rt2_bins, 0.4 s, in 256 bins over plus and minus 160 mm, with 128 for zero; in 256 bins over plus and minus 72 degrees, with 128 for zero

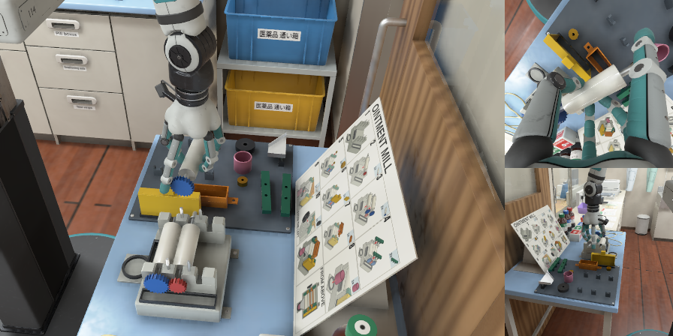R 462 -121 161, -3 1 -100, 99 -10 -3, 33, tips 0 -25 146, 96 -31 142, 13 21 145, -13 21 146, -94 -30 143. Base. Camera 617 -831 776, -4 75 -66, 100 8 4

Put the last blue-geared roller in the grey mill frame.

0 147 67 139 131 153 134 225 128 128 128 126 129 129 130 127 128 128 128 128 129 128 129 128 128 128
